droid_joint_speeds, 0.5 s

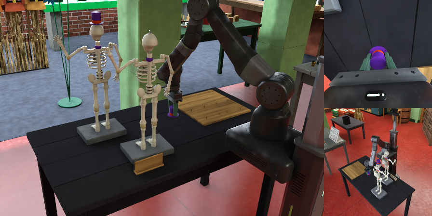R joints -21 57 87 -2 38 120, 549 111 72, -4 -3 -100, 99 -14 -3, 37. Torso joints 524. Base. Camera -625 1006 814, 73 -52 -44, -56 -83 3

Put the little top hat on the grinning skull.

[-0.19, -0.41, -0.04, -0.03, 0.54, 0.02, 0.75, 0.000, 0.000, 0.000, 0.000]
